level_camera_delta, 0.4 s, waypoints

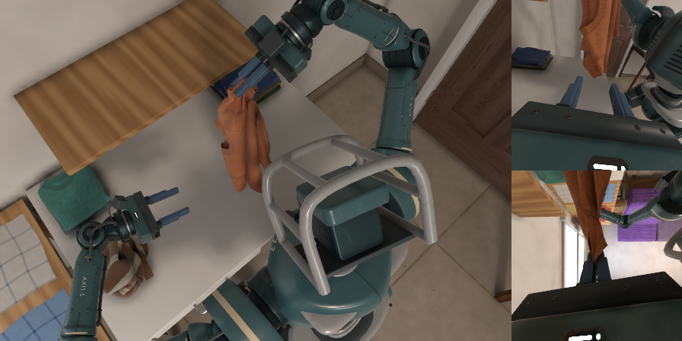R -28 549 431, -71 47 -52, 66 21 -72, 4. L -185 866 330, 84 21 50, 51 3 -86, 49. Base. Camera 1891, 1 90 43, 100 -1 0

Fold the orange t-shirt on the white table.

R500500500500500500502 B500500500
